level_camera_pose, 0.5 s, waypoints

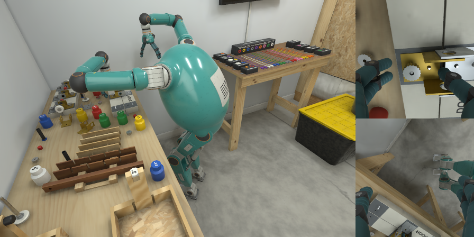R -226 382 1348, -1 100 0, 92 0 -40, 126, tips 0 -75 146, 12 74 147, -12 74 147. L -462 528 1075, 1 100 -1, 97 0 25, 70, tips 0 45 145, 12 -42 147, -12 -42 147. Base. Camera 1443, -4 57 82, 100 7 0
R443595587499600500592500460126t500500500i500500500m500500500 L385632519501600499597500525070t500500500i500500500m500500500 B500500500

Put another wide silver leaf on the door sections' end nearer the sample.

L384604519501600500567500574069t500499500i500499500
